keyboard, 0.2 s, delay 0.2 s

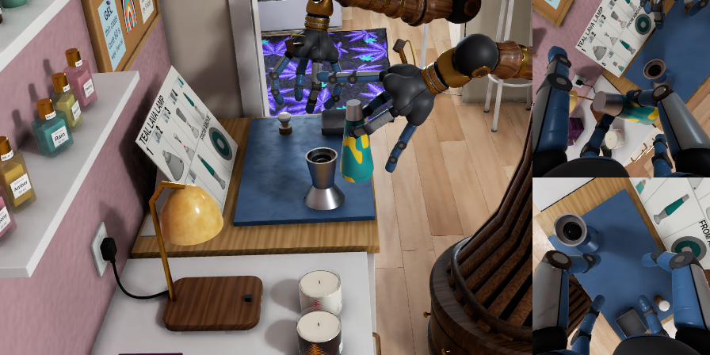R 18 783 1619, -24 95 -22, -19 18 97, 103, tips 0 -62 179, 61 0 179, 0 61 179, -61 0 179. L 121 704 1326, -78 56 27, 33 0 94, 37, tips 0 26 178, 124 0 174, -1 -30 178, -124 0 174. Base. Camera 993, -5 53 85, 99 10 0

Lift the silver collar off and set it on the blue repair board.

R> d9 r1 s43 i3 e6 l5 L> d12 f1 s23 x15
